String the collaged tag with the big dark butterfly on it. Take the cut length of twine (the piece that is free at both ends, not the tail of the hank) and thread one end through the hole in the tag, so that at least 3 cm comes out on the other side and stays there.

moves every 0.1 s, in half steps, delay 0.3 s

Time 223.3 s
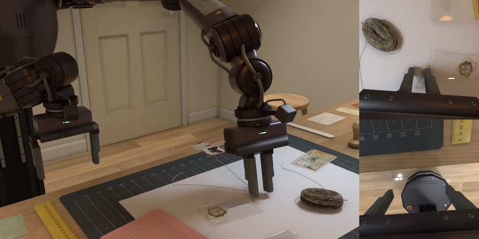C519 R437594438500600500418500443110e355573457 L536594410510597478408500460024e497500489

hold
L497484505
L495470507
L492458511e506474513
L487452520502500502508e509468519
L481454547505496503500e516470540
L475462573509492505500e521472557
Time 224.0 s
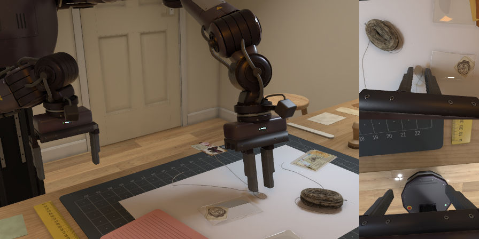C519 R437594438500600500418500443110e355573457 L535590411510597478408500460024e498496491

L471470587511490504500e520476564
L467472590511492506500e516480564
L466478592511492506500e512484567
L466482592511492506500
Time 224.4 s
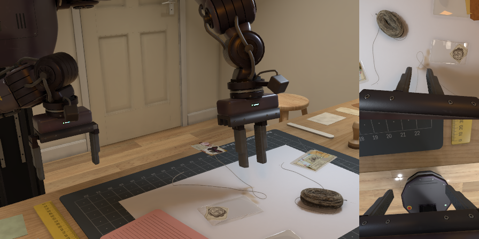C519 R437594438500600500418500443110e355573457 L532582420508598481410500457032e501491500

L463484589511492504500
L463488587509492505500
L463490587509492505500
L461492587507494505500
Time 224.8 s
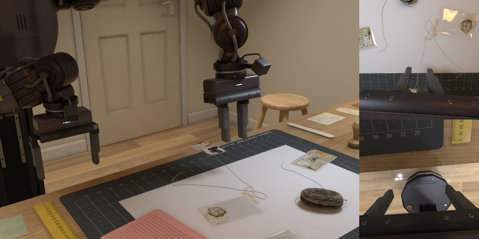C519 R437594438500600500418500443110e355573457 L525577442505599490413500451032e505487520

L459494585507494505500e495504570
L462494583507494505500
L466494570507496503500
L474498555507496503500
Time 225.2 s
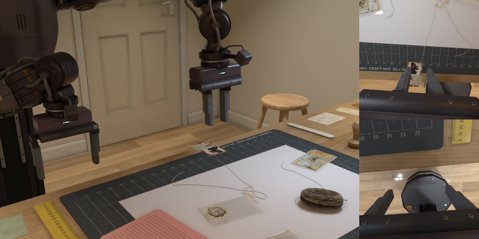C519 R437594438500600500418500443110e355573457 L517575461502600496416500446032e505489537

L486498528
hold
hold
L496498501
